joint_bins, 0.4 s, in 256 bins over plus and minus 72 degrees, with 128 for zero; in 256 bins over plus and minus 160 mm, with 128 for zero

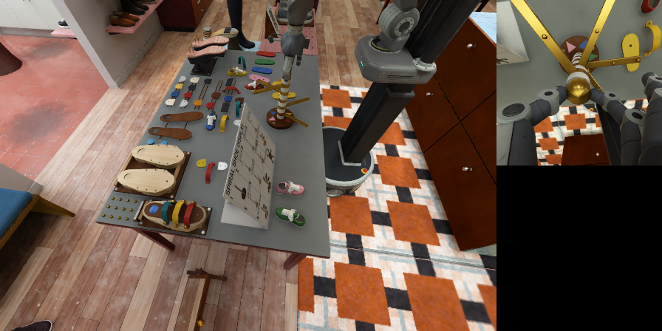R joints -6 20 18 111 -24 59 116, 513 182 293, 0 0 -100, -23 -97 0, 30, tips 0 -29 175, 30 99 175, 0 24 177, -30 98 175. Torso joints 826. Base. Camera 616 1067 858, 6 -54 -84, -100 -8 -1

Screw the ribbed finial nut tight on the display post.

125 128 124 128 130 127 148 25 128 128 128 128 125 129 128 128 128 128 125 130 128 128 128 128
